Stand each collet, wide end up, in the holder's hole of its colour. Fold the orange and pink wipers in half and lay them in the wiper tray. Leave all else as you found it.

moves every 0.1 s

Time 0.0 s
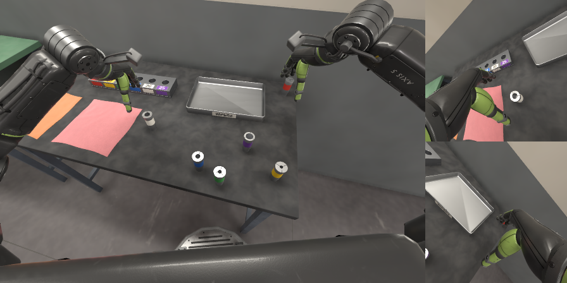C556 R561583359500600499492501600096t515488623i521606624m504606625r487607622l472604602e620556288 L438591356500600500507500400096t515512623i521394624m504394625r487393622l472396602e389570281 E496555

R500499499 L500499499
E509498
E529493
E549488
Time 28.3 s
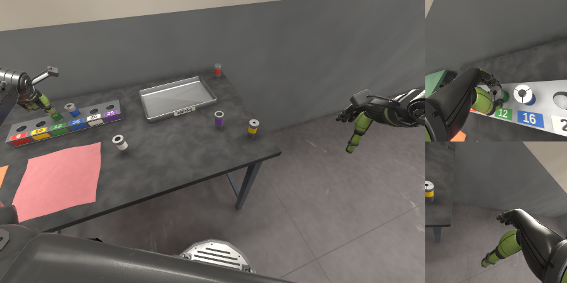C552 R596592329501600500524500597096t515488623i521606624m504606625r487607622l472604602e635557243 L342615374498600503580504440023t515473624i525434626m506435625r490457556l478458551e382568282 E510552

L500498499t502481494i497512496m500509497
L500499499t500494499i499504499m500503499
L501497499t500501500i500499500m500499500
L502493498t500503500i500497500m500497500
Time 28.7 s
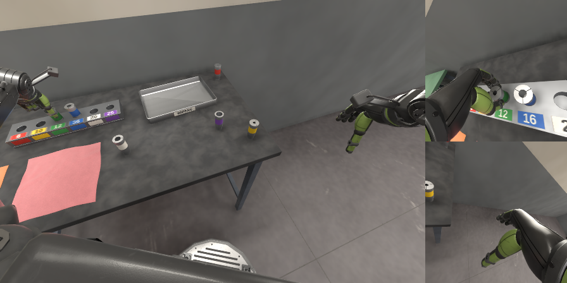C552 R596592329501600500524500597096t515488623i521606624m504606625r487607622l472604602e635557243 L342615374498600503580504440025t515474624i525434626m506434626r490457556l478458551e382568283 E510552

L501482498t500504500i500495500m500495500
L503470499t500501500i500498500m500498500r500501502l500501501
L515467499500503500500t500506500i500493500m500492500r500502503l501502503
L529471498499507500500t500512500i499487500m500487500r500501503l500501502
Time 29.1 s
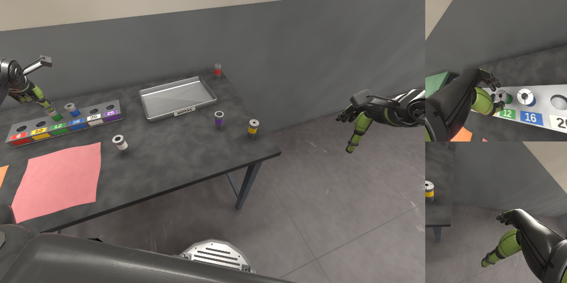C552 R596592329501600500524500597096t515488623i521606624m504606625r487607622l472604602e635557244 L345605374498600504579504438034t515478624i525429626m506429626r490458557l478459552e381565282 E510552

L542482498499510500500t500511500i499489500r500502506l501501505
L551494498500511500500r500501505l500501504
L554500498500512500500r500500504l500500503
L554500498499513500500r500500502l500500502
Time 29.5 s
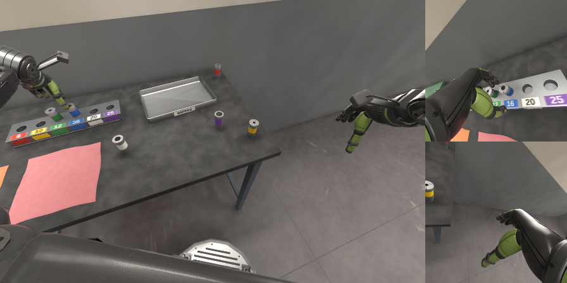C552 R596592330500600500524500597096t515488623i521606624m504606625r487607622l472604602e635557244 L365601374498600504567504426056t515489624i524418626m506417626r490459563l478460557e378564278 E510552

L554500499499513499500r500500502
L555500499499512499500
L555500498499512500500r500500502l500500501e504504506
L554500498500512500500t500502500i500498499m500498499e505504508
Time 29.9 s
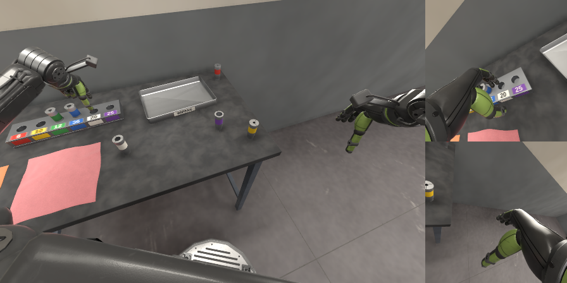C552 R596592330501600500524500597096t515488623i521606624m504606625r487607622l472604602e635557244 L389602374498600503552503415057t515489624i524418626m506417626r490459565l478460558e379566279 E510552

L553500499500512499500e507506511
L553499499499513499500i500498500m500499500l501501501
L554499498499513500500
L554499499500512500500
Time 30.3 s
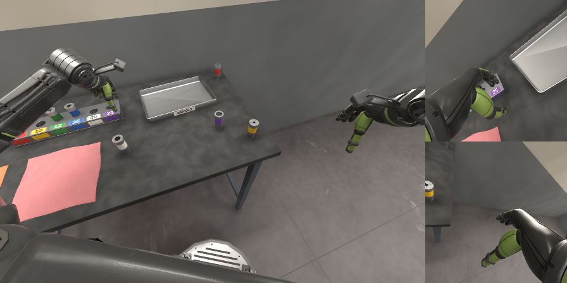C552 R596592330501600500524500597096t515488623i521606624m504606625r487607622l472604602e634557244 L413602374499600502535503406060t515491624i524415625m506416625r490459566l479461560e383569285 E510552

L553501499500512500500
L553500499499512500500
L554499498499513499500
L553500498500513499500t500502500i500498500m500498500
